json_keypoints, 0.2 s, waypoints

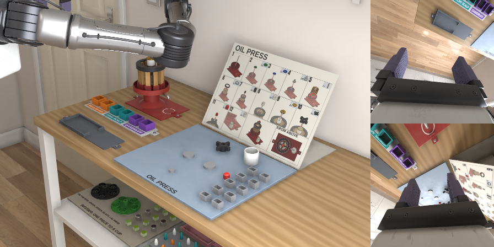R 552 -385 235, 1 0 -100, 76 -65 1, 58. L 378 -30 387, 0 0 -100, -12 -99 0, 94. Base. Camera -989 -1202 837, 80 41 -44, 46 -89 1
{"right": {"points": [550.8, -385.4, 354.7, 522.3, -359.7, 234.5, 581.3, -410.8, 234.9]}, "left": {"points": [378.1, -30.7, 507.4, 371.5, -86.9, 387.2, 385.2, 26.3, 387.6]}, "base": [0.0, 0.0, 0.000]}

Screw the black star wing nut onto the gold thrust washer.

{"right": {"points": [531.1, -420.9, 331.9, 498.0, -400.8, 211.9, 564.4, -441.8, 212.0]}, "left": {"points": [378.1, -30.7, 507.3, 371.6, -86.8, 387.1, 385.2, 26.3, 387.6]}, "base": [0.1, 0.2, 0.000]}
